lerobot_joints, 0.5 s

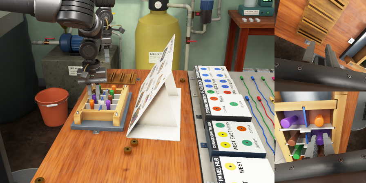R joints 85 6 -117 99 -64 -9 88, 441 -61 75, 0 0 -100, -100 -8 0, 16. L joints 94 33 -122 109 -61 -6 -6, 471 250 121, 0 0 -100, 18 -98 0, 27. Torso joints 830. Base. Camera 604 -1092 624, 1 89 -45, 100 -2 -2
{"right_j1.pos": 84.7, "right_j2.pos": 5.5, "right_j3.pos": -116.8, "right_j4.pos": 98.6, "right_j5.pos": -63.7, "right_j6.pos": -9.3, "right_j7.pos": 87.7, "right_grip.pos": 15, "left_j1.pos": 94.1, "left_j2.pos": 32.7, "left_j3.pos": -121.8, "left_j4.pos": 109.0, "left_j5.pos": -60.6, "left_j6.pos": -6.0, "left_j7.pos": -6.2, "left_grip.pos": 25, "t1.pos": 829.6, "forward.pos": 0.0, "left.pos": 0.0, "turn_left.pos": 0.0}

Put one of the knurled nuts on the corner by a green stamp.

{"right_j1.pos": 86.1, "right_j2.pos": 6.2, "right_j3.pos": -115.9, "right_j4.pos": 100.4, "right_j5.pos": -64.7, "right_j6.pos": -8.6, "right_j7.pos": 88.7, "right_grip.pos": 25, "left_j1.pos": 94.1, "left_j2.pos": 32.7, "left_j3.pos": -121.8, "left_j4.pos": 109.0, "left_j5.pos": -60.6, "left_j6.pos": -6.0, "left_j7.pos": -6.1, "left_grip.pos": 25, "t1.pos": 829.5, "forward.pos": -0.2, "left.pos": 0.0, "turn_left.pos": 0.0}
